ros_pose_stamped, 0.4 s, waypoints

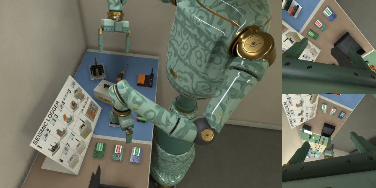R 390 -125 497, 23 47 -85, -97 1 -26, 110. L 458 167 336, 0 0 -100, 0 100 0, 110. Base. Camera 596 579 1040, -29 -59 -75, -92 40 5
right_pose: {position: {x: 0.3895, y: -0.1255, z: 0.4972}, orientation: {x: -0.699, y: 0.662, z: 0.078, w: 0.260}}
right_gripper: {position: 0.1100}
left_pose: {position: {x: 0.4578, y: 0.1668, z: 0.3364}, orientation: {x: -0.001, y: 1.000, z: 0.000, w: 0.000}}
left_gripper: {position: 0.1100}
base: {forward: 0.0000, left: 0.0000, turn_left: 0.000}

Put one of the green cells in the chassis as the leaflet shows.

right_pose: {position: {x: 0.3897, y: -0.1253, z: 0.3926}, orientation: {x: -0.699, y: 0.662, z: 0.078, w: 0.260}}
left_pose: {position: {x: 0.4568, y: 0.1665, z: 0.3355}, orientation: {x: 0.000, y: 1.000, z: 0.000, w: -0.001}}
base: {forward: 0.0002, left: 0.0000, turn_left: 0.001}
